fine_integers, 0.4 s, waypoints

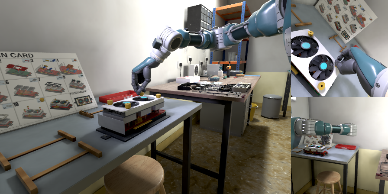R 515 -119 98, 1 0 -100, 99 15 1, 0, tips 29 54 116, 24 60 125, 5 41 116, -10 43 56, -22 41 51. Base. Camera 206 418 213, 47 -86 -22, -88 -48 -3
51536,-11910,9847,20425,23835,107,0,2888,5410,11607,2358,5968,12494,501,4099,11642,-1047,4327,5559,-2193,4147,5123,0,0,0

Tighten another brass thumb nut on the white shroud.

51578,-11869,9841,20409,23852,79,0,1889,6279,11366,2084,4456,12005,507,4367,11951,-1071,4364,5527,-2148,4141,5127,14,5,13
